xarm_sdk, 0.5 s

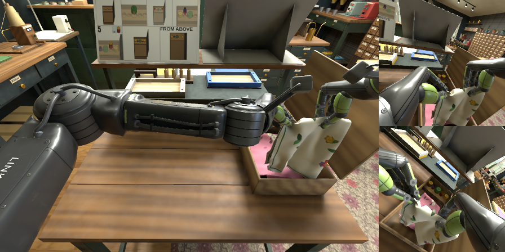R 466 -336 260, 1 0 -100, 100 7 1, 0, tips 15 31 123, 21 46 124, 8 46 125, -13 47 122, -28 49 109. L 463 -243 264, 12 -80 -58, -99 -4 -14, 0, tips 13 -39 125, 22 -51 126, 5 -48 125, -12 -47 122, -27 -49 109. Base. Head 0 40. Camera 108 8 541, 76 0 -65, 0 -100 1
right.set_servo_cartesian([466.5, -336.1, 260.3, 179.5, -0.1, 94.2])
right.set_gripper_position(2)
right.move_thumb(15.0, 30.9, 123.4)
right.move_index(21.3, 45.8, 124.1)
right.move_middle(7.6, 46.5, 125.2)
right.move_ring(-13.0, 47.0, 121.9)
right.move_little(-27.7, 48.6, 109.3)
left.set_servo_cartesian([462.9, -243.4, 263.9, -166.6, -53.2, -98.3])
left.set_gripper_position(0)
left.move_thumb(13.5, -39.4, 125.4)
left.move_index(21.9, -50.7, 125.8)
left.move_middle(4.7, -48.3, 125.5)
left.move_ring(-12.4, -47.3, 121.7)
left.move_little(-27.1, -49.1, 109.5)
base.move(0.0, 0.0, 0.0)
head.move(0.0, 40.1)

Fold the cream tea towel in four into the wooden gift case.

right.set_servo_cartesian([458.0, -335.8, 239.5, 179.6, -0.2, 94.2])
right.set_gripper_position(0)
right.move_thumb(18.3, 57.5, 113.3)
right.move_index(19.0, 31.8, 116.5)
right.move_middle(5.2, 38.4, 120.6)
right.move_ring(-13.0, 46.8, 121.7)
right.move_little(-27.6, 48.5, 109.3)
left.set_servo_cartesian([456.4, -244.3, 242.8, -166.4, -51.5, -98.6])
left.move_thumb(19.3, -73.8, 109.0)
left.move_index(18.8, -31.3, 117.0)
left.move_middle(5.0, -39.8, 121.0)
left.move_ring(-12.4, -47.8, 121.7)
left.move_little(-27.0, -49.0, 109.5)
